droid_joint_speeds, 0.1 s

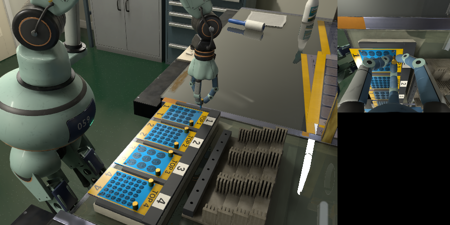R joints -26 31 113 -8 29 66, 392 198 867, 1 -1 -100, 84 -54 1, 9, tips 0 -11 146, 11 7 146, -11 7 146. Torso joints 284. Base. Camera 613 -677 1428, -29 77 -57, 93 36 1

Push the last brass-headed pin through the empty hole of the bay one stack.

[-0.01, 0.02, 0.01, -0.02, -0.04, 0.03, 1.00, 0.000, 0.000, 0.000, 0.000, 0.000, 0.000, 0.000, 0.000, 0.000, 0.000, 0.000, 0.000, 0.00]
